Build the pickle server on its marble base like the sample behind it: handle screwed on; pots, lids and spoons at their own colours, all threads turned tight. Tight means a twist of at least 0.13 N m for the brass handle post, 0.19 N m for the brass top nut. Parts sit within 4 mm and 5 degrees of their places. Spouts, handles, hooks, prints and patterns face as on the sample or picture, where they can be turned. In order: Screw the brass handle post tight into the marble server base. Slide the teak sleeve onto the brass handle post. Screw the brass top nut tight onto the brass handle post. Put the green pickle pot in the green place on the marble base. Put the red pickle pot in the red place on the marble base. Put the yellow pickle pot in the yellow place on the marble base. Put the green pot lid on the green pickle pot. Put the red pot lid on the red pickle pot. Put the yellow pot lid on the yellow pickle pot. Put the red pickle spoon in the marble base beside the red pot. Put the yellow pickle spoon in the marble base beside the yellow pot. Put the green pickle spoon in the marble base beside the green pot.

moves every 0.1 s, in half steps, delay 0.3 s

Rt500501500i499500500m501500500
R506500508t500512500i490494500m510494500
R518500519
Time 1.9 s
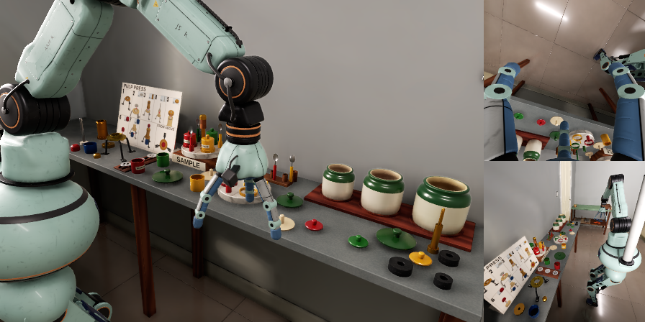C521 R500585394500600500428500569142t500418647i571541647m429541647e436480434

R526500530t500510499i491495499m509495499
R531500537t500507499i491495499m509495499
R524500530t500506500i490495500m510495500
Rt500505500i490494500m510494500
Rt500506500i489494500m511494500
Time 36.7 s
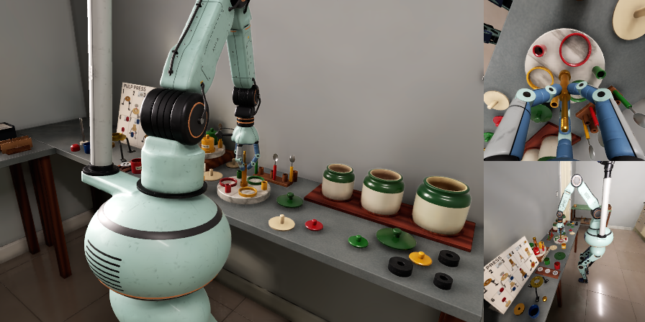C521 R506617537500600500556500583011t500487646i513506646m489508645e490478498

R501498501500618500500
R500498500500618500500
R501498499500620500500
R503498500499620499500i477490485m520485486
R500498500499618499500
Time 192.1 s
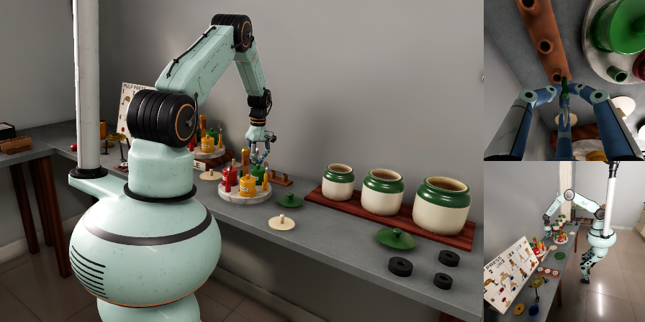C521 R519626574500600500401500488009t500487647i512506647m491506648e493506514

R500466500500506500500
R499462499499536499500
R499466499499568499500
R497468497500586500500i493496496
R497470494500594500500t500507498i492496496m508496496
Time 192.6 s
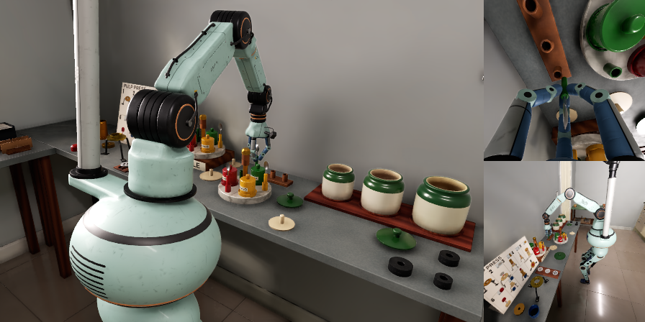C521 R519621574500600500400500494008t500488646i511506647m491505647e493504513

R494472492500596500500t500507497i491495495m509495495
R490474488500598500500
R487478485500596500500
R485480481500596500500
R484484479500596500500
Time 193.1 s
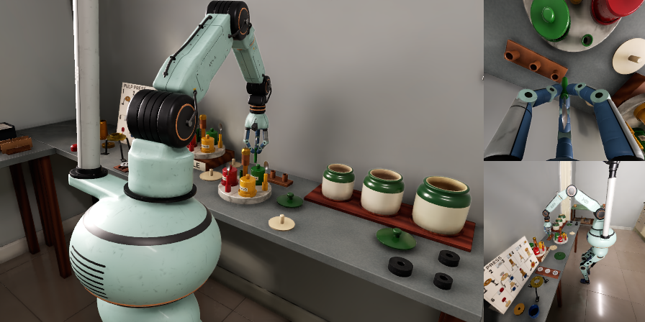C521 R518613572500600500429500570007t500488647i511506646m491505647e491498509

R481490477499596501500
R481494477499594501500
R481494477500596500500
R481496477500596500500
R481498474500598500500
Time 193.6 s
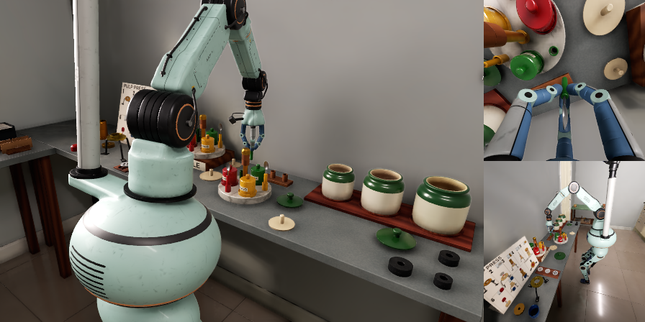C521 R513609566500600500522500598007t500488646i511506646m491505647e488490504

R482498475500598500500
R481500477499596501500
R481504477499590501500
R482510478499578499500
R487516482499548499500
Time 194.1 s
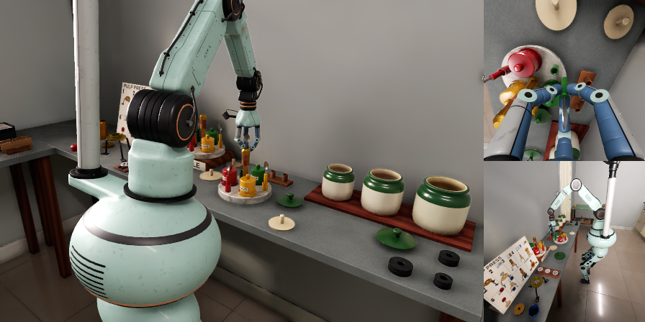C521 R508608560500600500586500550007t500488646i511506646m491505647e486486501

R493520490
R496516496
R500508500
R500504500
hold
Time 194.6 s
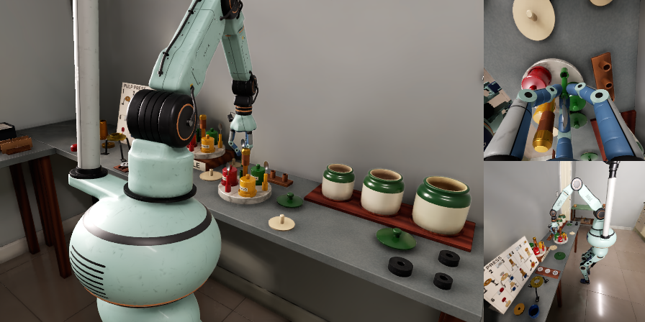C521 R505612555500600499600500506007t500488646i511506646m491505647e484485500

hold
hold
R500502500500508500500
R500506500500512500500
R500510500500508500500
R500512500
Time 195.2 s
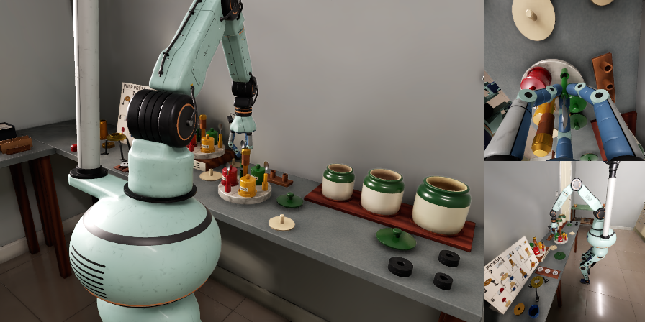C521 R505612555500600499600500507007t500488646i511506646m491505647e485485501

R500516500
R500522500
R500524500
R500524500
R500522500
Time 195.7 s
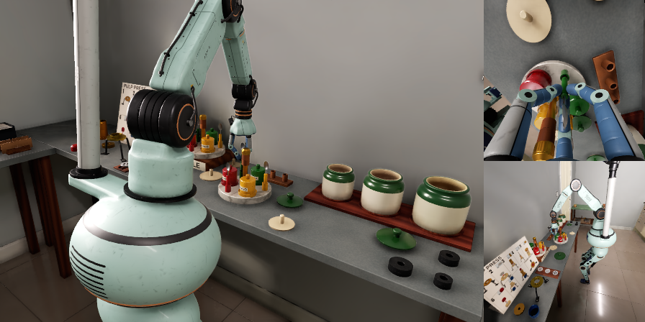C521 R505615555500600499600500501007t500488646i511506646m491505647e485487502

R500522500
R500518500
R500512500
hold
hold
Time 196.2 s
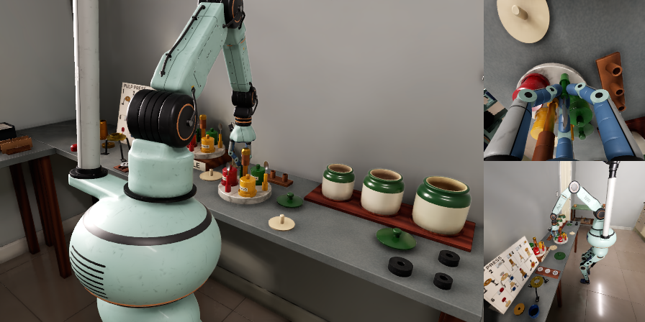C521 R505622555500600499600500501007t500488646i511506646m491505647e486491505

R500500500t500505498i493496497m506496497
R500498500t500502499i498499499m502499499
R500498500t500499500i501500500m499501500
R500496500t500497500i503501500m497502500
R500482500t500495500i504502500m496502500
R500466500t500488500i510506500m489506500
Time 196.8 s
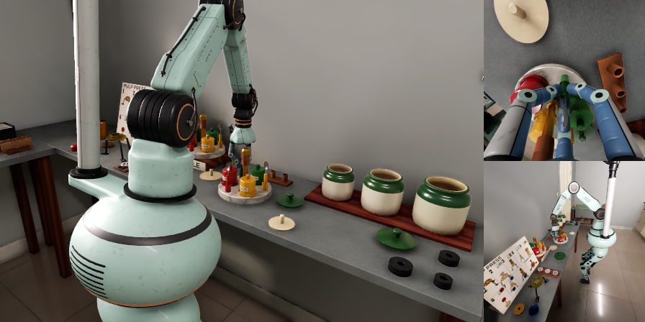C521 R505623555500600499600500501008t500487647i511506647m490506647e487491506

R500444500t500491500i507505500m491505500
R500424500t500495500
R500406500
R499394499
R495402487500500500500
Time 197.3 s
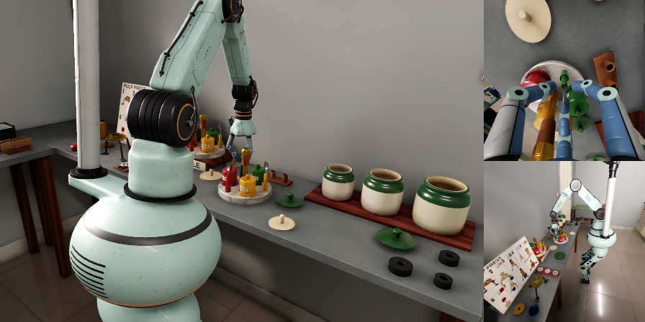C521 R505613555500600500600500501030t500476647i520511647m481511647e485487502

R489416473
R477438448
R469460427
R471472426
R474478434
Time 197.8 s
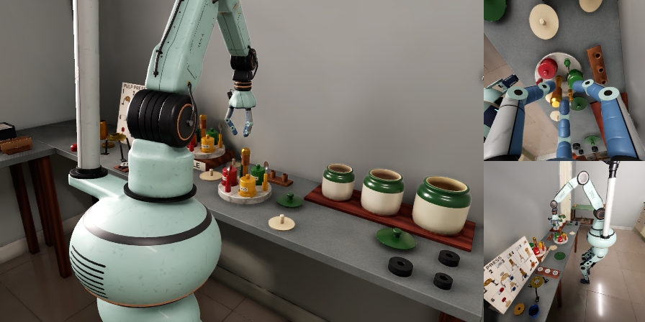C521 R503588551500600500600500501032t500476647i521512647m480512647e479473488

R479484450
R485490464
R492496482
hold
R500500500
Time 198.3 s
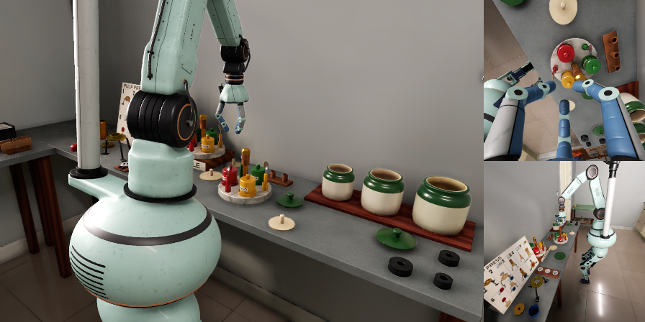C521 R496581534500600500600500501032t500476647i521512647m479512647e473463471

hold
hold
hold
hold
hold
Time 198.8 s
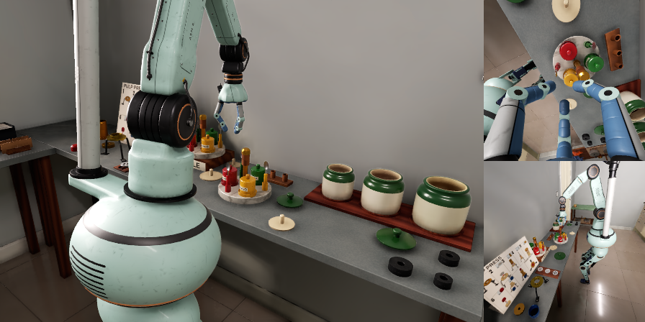C521 R495581532500600500600500501032t500476647i521512647m479512647e472463469

hold
hold
hold
hold
hold
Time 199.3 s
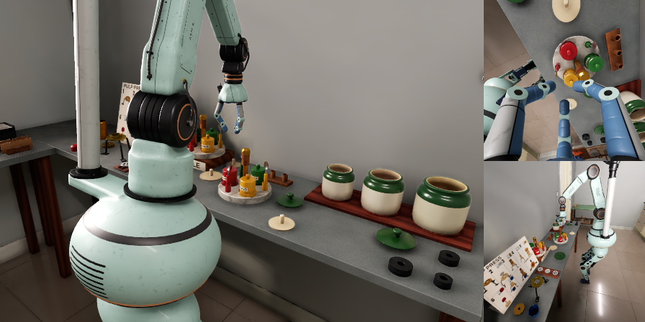C521 R495581532500600500600500501032t500476647i521512647m479512647e472463469

done
